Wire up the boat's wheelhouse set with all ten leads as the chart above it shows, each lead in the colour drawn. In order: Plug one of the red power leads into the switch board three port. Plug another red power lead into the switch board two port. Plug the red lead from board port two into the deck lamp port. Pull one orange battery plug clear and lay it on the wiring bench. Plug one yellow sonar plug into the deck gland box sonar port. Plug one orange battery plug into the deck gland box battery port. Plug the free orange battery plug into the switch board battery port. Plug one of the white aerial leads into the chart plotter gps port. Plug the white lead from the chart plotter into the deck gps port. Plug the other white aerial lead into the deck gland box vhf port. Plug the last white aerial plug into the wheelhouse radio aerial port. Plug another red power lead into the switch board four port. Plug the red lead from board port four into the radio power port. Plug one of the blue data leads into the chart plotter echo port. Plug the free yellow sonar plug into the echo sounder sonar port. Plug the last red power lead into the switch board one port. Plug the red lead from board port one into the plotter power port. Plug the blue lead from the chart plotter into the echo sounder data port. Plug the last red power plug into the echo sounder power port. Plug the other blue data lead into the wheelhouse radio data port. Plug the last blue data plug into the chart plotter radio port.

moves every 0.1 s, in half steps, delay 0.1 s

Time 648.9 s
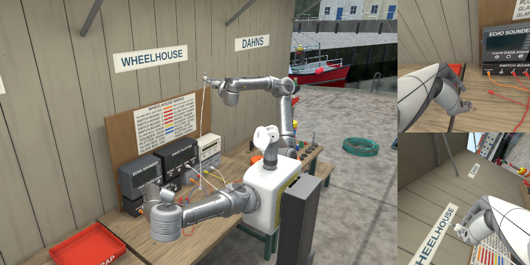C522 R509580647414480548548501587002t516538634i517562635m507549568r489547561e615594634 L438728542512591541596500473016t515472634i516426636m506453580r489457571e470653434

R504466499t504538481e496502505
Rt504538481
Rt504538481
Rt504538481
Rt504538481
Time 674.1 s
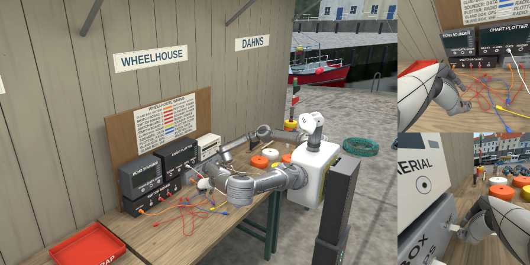C522 R537779756452577542566500575011t515532634i516569635m507547579r489543570e612691702 L505729585512591541596499474016t515472634i516426636m506453580r489457571e537653477

Rt499495500i499505500m500500502
R509486497t500499500i500501500
R515476492t500501500i500499500
R524466484
R531460474t500501500i500499500
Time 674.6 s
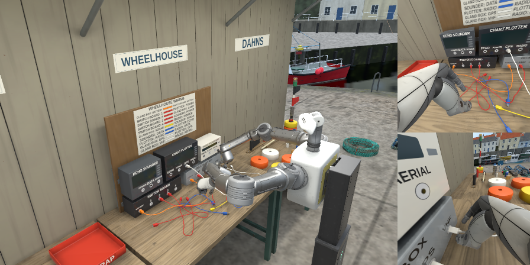C522 R539775754451576542566500575017t515527634i516574635m507547580r489543571e614686704 L505728585512591541596499473016t515472634i516426636m506453580r489457571e537653477

R545458463500502500500
R557460459500508500500
R561482466501524498500
R557508478499544498500
R552526489498556499500
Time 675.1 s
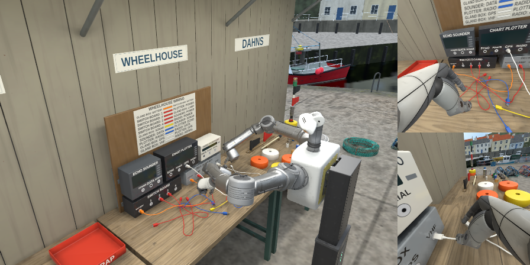C522 R553769746459576550577500563016t515528634i516574635m507547580r489543571e618678707 L505728585512591541596500473016t515472634i516426636m506453580r489457571e537653477

R549534496500560500500
R545534497500554500500
R539528497500544500500
R526514497500526500500
R511504497500510500500
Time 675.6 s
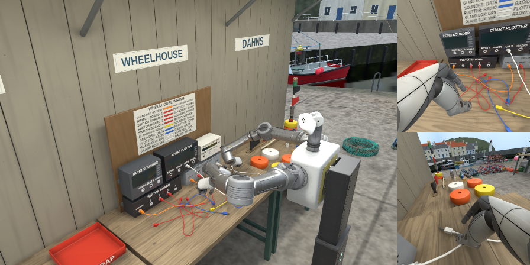C522 R564776746483576562597500526016t515528634i516574635m507547580r489543571e614689704 L505728585512591541596499473016t515472634i516426636m506453580r489457571e537653477

hold
hold
hold
hold
R501508517
R497516537
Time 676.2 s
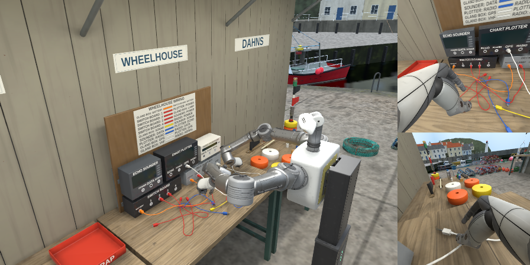C522 R563777747483576562597500525016t515528634i516574635m507547580r489543571e614690703 L505728585512591541596499473016t515472634i516426636m506453580r489457571e537653477

R494526553500498500500
R491528556
R495532544500498500500
R498530529t500501500i500498500
R500526515t501505500i500495500
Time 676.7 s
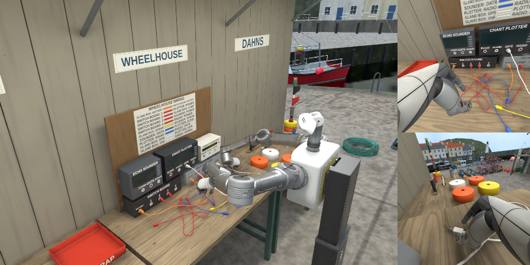C522 R561785759484577562597500526016t515528634i516574635m507547580r489543571e612700699 L505728585512591541596499474016t515472634i516426636m506453580r489457571e537653477

R501520504t501508500i500494500
Rt501504500i500495500
Rt500503500i500495500
Rt500503500i500495500
hold
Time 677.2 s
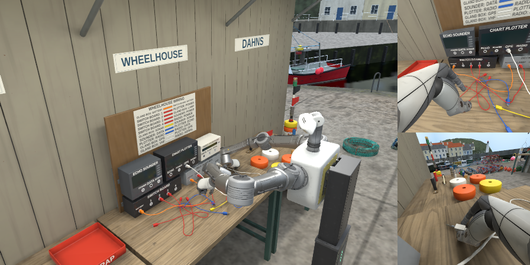C522 R561787759483577562596500526006t516534634i517566636m507547580r489543571e611703697 L505728585512591541596499473016t515472634i516426636m506453580r489457571e537653477

Rt500505499i501495499m500500499
Rt502519494i504481493m500500497r500500498
R504496499t504531487i506470486m500500496r500500497
R504486499t504535484i506467482r500500497
R505470497t504533485m500500497r500500497
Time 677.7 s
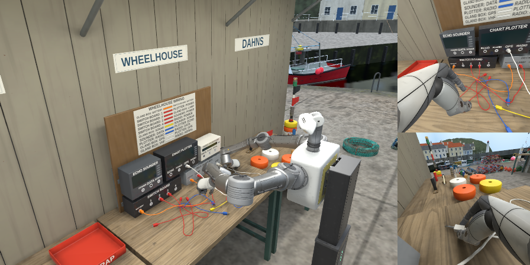C522 R561787759483577562596500526001t516537634i517562635m507547577r489543568e611702698 L505728585512591541596499473016t515472634i516426636m506453580r489457571e537653477

R506458494t503525489i505475488m500500497r500500497
R507456490t502517494i503483493m500500497r500500497
R505460489t501517494m500500497r500501497
R504474495t501517494m500500497r500501497
Rt501517494m500500497r500501497
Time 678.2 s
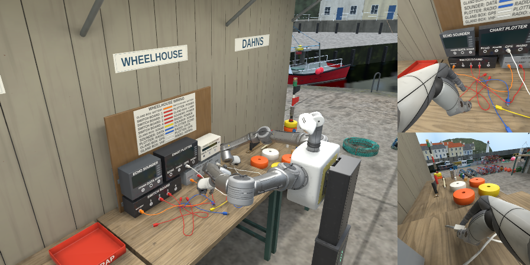C522 R562778757483577562596500527002t516537634i518562635m507548573r489544564e613694702 L505728585512591541596499473016t515472634i516426636m506453580r489457571e537653477

R504498499t502517494m500500497r500501497
Rt502517494m500500497
Rt502517494m500501497r500501498
R505496497500498500500t502517494r500502499
R513482477500492500500t502517494
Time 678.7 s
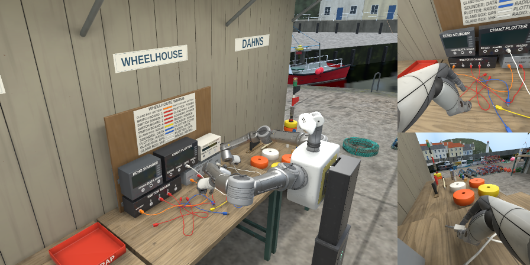C522 R562777757483577562596500527002t516537634i518562635m507549568r489546560e614693703 L505728585512591541596499473016t515472634i516426636m506453580r489457571e537653477

R524464455500484500500t502517494
R533446435500478500500t502519493i502481492
R533430426500474500500t503524491i503477490
R517412438498472499500t504527489i505473487
R496398457498472499500t504531486i506470484e524406505
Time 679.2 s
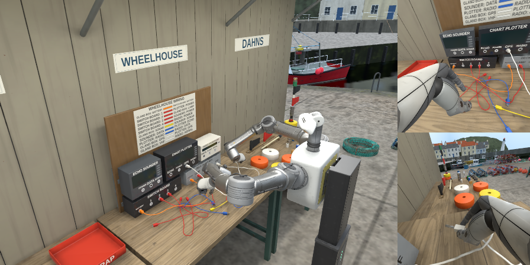C522 R567762742470576557589500546002t516537634i518562635m507549568r489547560e623672710 L505728585512591541596499473016t515472634i516426636m506453580r489457571e537653477

R482392469498474499500t505535484i506467482
R474396477500474500500t506538481i508464479
R454428494500472500500t506538481
R431462512500470500500t506538481
R417496527500472500500t505538481
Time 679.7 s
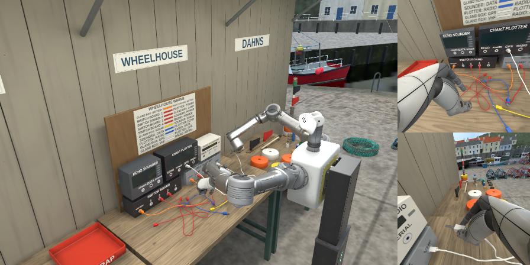C522 R556741738457577548574500567002t516538634i517562635m507549568r489547560e626656709 L505728585512591541596500474016t515472634i516426636m506453580r489457571e537653477

R416514535500478500500t505537481
R437524535500486500500t505538481
R462522528t505537481
R487512515t505537481
R499502504t505537481
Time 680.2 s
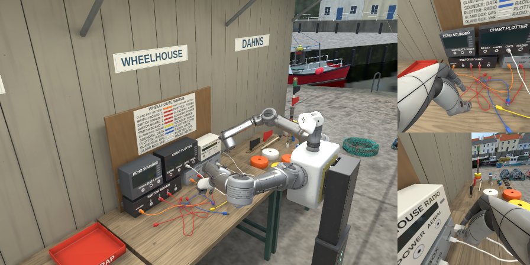C522 R541746745453577542566500575001t517538633i517562635m507549568r489547560e620662707 L505729585512591541596499473016t515472634i516426636m506453580r489457571e537653477

Rt505535483i507466481
Rt503527489i505473487m500500499r500500499
Rt502519493i503481492m500501498
Rt502516494i502483493m500500499
R504500501t502517494
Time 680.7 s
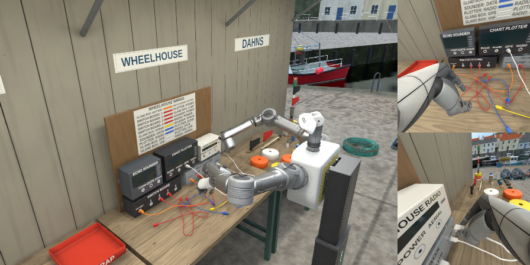C522 R540746745452577543566500575003t516537634i517562635m507549566r489547559e620663706 L505728585512591541596499474016t515472634i516426636m506453580r489457571e537653477

R504500501t502517494i503483493m500500501r500500501
hold
hold
R496498507498502499500
R488498513497506497500
R485498516495506494500
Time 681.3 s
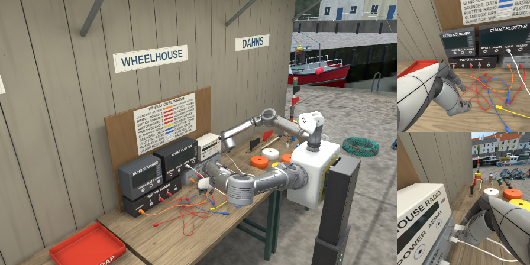C522 R540746746453577542567500574003t516537634i517562635m507549567r489547560e618665706 L505728585512591541596500474016t515472634i516426636m506453580r489457571e537653477

R486500517497506495500
R490498514
R493498510
R494496506
R496496507t502520493i503481492
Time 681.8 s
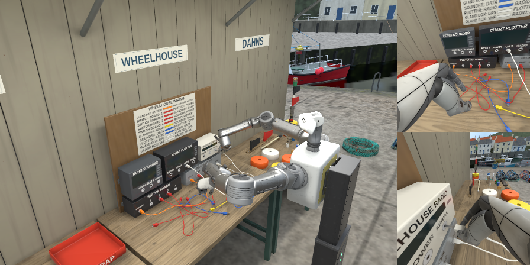C522 R536746750457580543570499572003t516537633i517562635m507549567r489547560e615668704 L505728585512591541596500473016t515472634i516426636m506453580r489457571e537653477

R496500507t503523491i504477490
R496502507t503527489i505474488
R496502507499500502500t504531486i506470485
Rt505534484i504466481
Rt504532485i505468483
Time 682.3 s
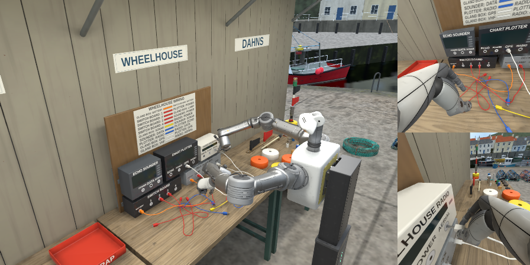C522 R535747751457579543570500572002t516538633i519562635m507549567r489547560e615668703 L505728585512591541596499474016t515472634i516426636m506453580r489457571e537653477

Rt504528488i505473487
R504496501t503520493i504480492m500500499r500500499
R496498507t502513496i502487495
R491500510t502512496
R491500508t502510497i500489496
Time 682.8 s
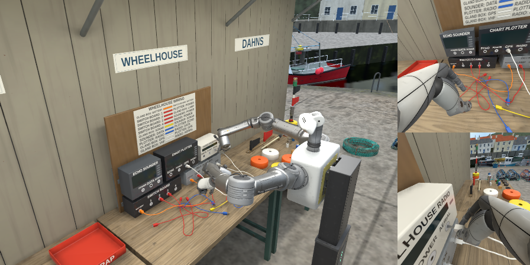C522 R534746751457579543570500572003t516537634i519562635m507549566r489547559e614669703 L505728585512591541596500473016t515472634i516426636m506453580r489457571e537653477

Rt501504499i501496499
Rt500501500i501500500
R501500502t500500499i501501500
Rt500500499
Rt500500499i501501500
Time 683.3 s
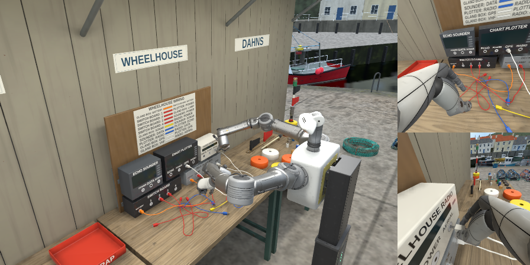C522 R533746752456579542570500572005t516535634i520564635m507549566r489547559e613670703 L505728585512591541596499474016t515472634i516426636m506453580r489457571e537653477

Rt500498500i501502500
Rt500497500i501504500
Ri500503500
Rt500498501i499502500m500499505r500498504
Ri497501500m500499506r500497507
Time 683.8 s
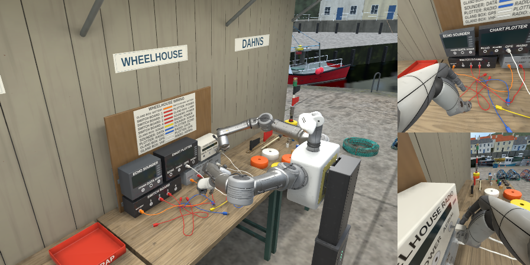C522 R533746752456579542570500572010t516533633i521568635m507549566r489547559e613670703 L505728585512591541596499473016t515472634i516426636m506453580r489457571e537653477

R505498497i497501500m500497509r500498508
R507498496500498500500i497501500m499498508r500498507
R513498491501496502500m499500506r500499505
R519500485503494505500t500501500i499500500m499501505r500499504
R524500484505494506500t501504500i500496500m500501503r500500502
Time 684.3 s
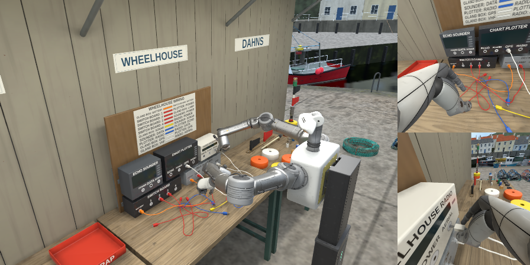C522 R534746751455579542568500573010t515532634i517569635m507547578r489543570e616668704 L505728585512591541596499473016t515472634i516426636m506453580r489457571e537653477

R521500486503494503500
R513498491t500504500i500495500
Rt500503500i500495500
Rt500503500i500495500
Rt501503500i501495500
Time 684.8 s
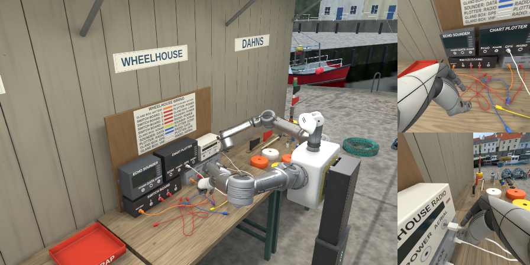C522 R537747748452577542566500575003t516537634i517564636m507547580r489543571e618666706 L505728585512591541596499473016t515472634i516426636m506453580r489457571e537653477

Rt501504500i501495500
Ri501495500
R499498502t501504501i500500499
R494498506t501508497i502489496m500500499r500500499
R490498512t502519492i504478491m500500496r500500497
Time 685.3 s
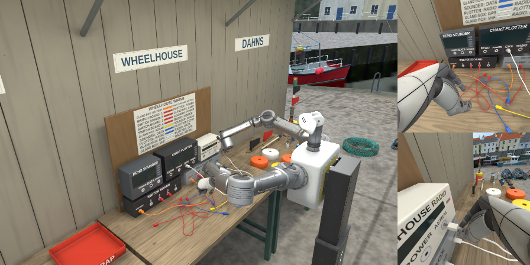C522 R537747749452577542566500575000t517540635i518560636m507547580r489543571e617666705 L505728585512591541596500473016t515472634i516426636m506453580r489457571e537653477

R487500515t503528487i505469486
R485500516501500502500t503528488i506471486m500500497r500500497
R482500518t503528488m500500497r500500497
R480500517t503528488m500500497r500500497
R483500514t503528488m500500497r500500497
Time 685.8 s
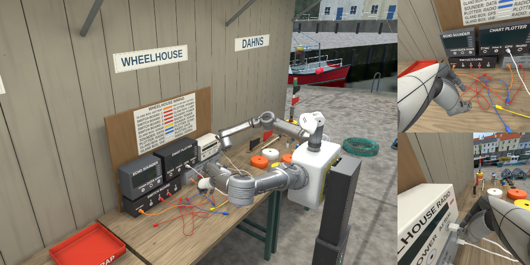C522 R534746751452577543566500575000t517540634i518557636m507547576r489543567e616668704 L505728585512591541596500473016t515472634i516426636m506453580r489457571e537653477

R488500511t503528488m500500497r500501497
Rt503528488m500500497r500501497
Rt503528488m500500497r500501497
Rt503528488m500500497
Rt503528488r500501498 L498502506
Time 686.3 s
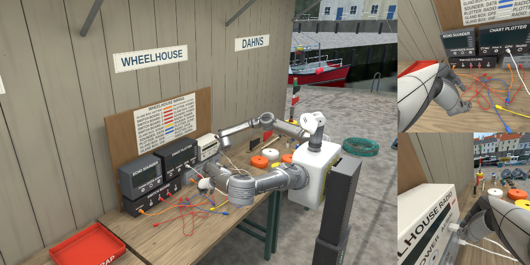C522 R534746752452577543566500575000t517541634i518558636m507547571r489544563e615669704 L506728585512591541596500473016t515472634i516426636m506453580r489457571e537653477

R494500506t502520492i504480491m500500501r500500501 L485516521502498499500
R501500502t500503497i501499497m500500502r500499506 L467536538504494499500
R501500502t498490500i499513500m500499508r500499508 L449556558507492498500
Rt498487500i499516500m500500506r500500507 L441564570511490499500
Rt497486501i498517501m500500504r500500505 L440568574513488500500
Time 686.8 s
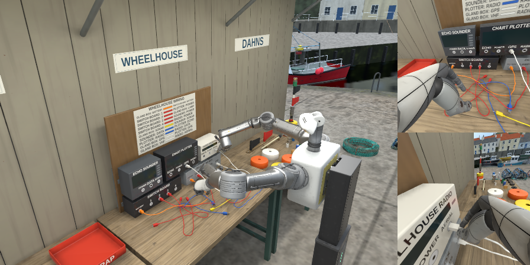C522 R533747752452577542566500575002t516537633i517563635m507547574r489544568e616668704 L497737594511589545597499477016t515472634i516426636m506453580r489457571e524652492

Rt499493500i499509500m500500502 L440568574513488500500
R511486493t500499500i500501500m500500502 L440568574513488500500e439542605
R516476490i500498500m500500502 L437568575512486502500e446552603
R522466484m500500502 L435570576510486501500e453564599
R530458476m500500502 L435572574510486501500
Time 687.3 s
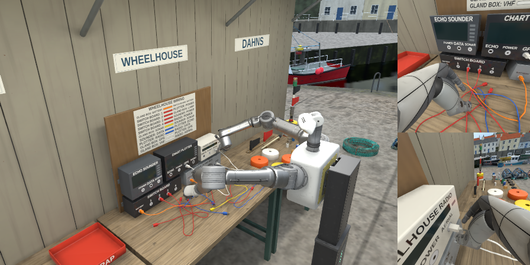C522 R535743751451576543566500575017t515528634i516574635m507547578r489544571e618664705 L480756615508583555599499487016t515472634i516426636m506453580r489457571e510664517

R547456464498498499500 L437572575512486502500
R564456455498494499500i500499500e543442515 L438568573512488502500
R586464457497482495500 L447558565512488502500
R603476465496470493500 L457546552510490503500
R614486470494460492500 L476526530
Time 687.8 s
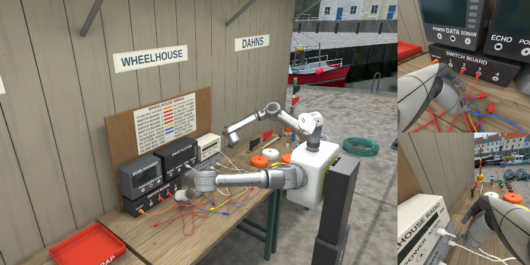C522 R550734741449578537559500581016t515528634i516574635m507547580r489544571e635648711 L463774634503578563600499497016t515472634i516426636m506453580r489457571e505682536

R618490471493454489500
R618490471493452488500
R616490471495454488500e637470517
R614492470497454489500e642478508
R612492469497452489500e649488500
